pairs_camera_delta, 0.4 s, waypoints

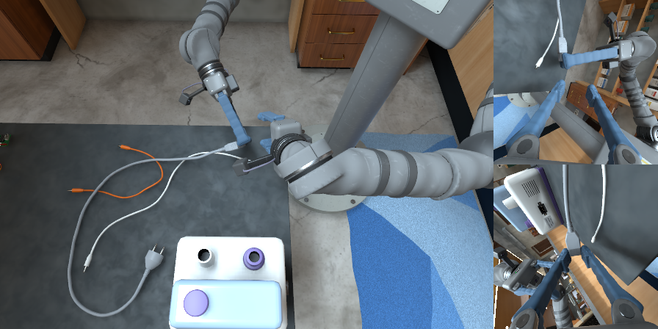R -8 -63 748, 43 90 0, 7 -4 100, 21. L 46 -78 688, -20 -34 92, -11 -92 -37, 46. Camera 719, 1 -44 -90

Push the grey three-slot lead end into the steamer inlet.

R: position x=-7 y=-46 z=+15 rotation rx=-28.1 ry=-6.9 rz=-13.3 grip=-21 | L: position x=-44 y=-7 z=+18 rotation rx=+10.5 ry=-2.7 rz=+1.2
